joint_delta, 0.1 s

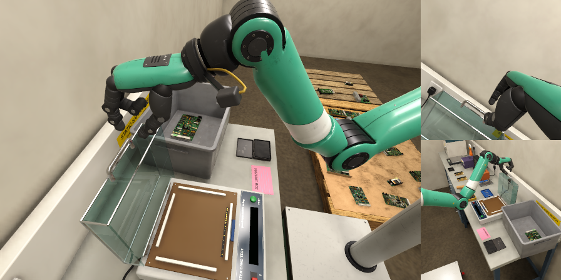R joints -18 49 90 -12 -82 8, 857 224 388, 36 2 -93, 93 8 36, 11, tips 21 36 153, 23 80 155, 9 54 93. Camera 672 499 652, 9 -71 -70, -99 -16 4

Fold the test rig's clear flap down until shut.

R486498463489545519499t500500500i500500499m500500500
